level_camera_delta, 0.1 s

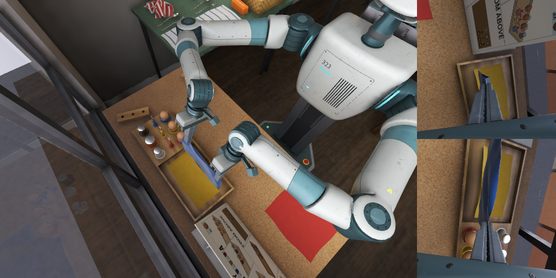R -90 722 338, -25 95 -19, -75 -31 -59, 2. L 34 723 179, -24 95 -20, -75 -32 -58, 2. Base. Camera 892, 0 91 42, 100 1 0

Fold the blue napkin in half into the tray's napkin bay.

R467500470495500506501 L468501470495500507501 B500500500
